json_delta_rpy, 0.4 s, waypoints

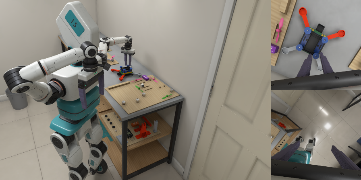R 318 -194 403, 0 0 -100, 0 -100 0, 128. L -39 804 83, 0 0 -100, -100 -3 0, 32. Base. Camera 881 -875 1020, -37 75 -54, 89 46 3

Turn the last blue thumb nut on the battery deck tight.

{"right": {"position": {"x": 0.0, "y": 0.0, "z": -0.1}}, "left": {"position": {"x": 0.1, "y": -0.1, "z": 1.7}, "rotation": {"roll": 0.0, "pitch": -0.1, "yaw": 34.7}}, "base": {"forward": 0.1, "left": -0.1, "turn_left": 0.0}}
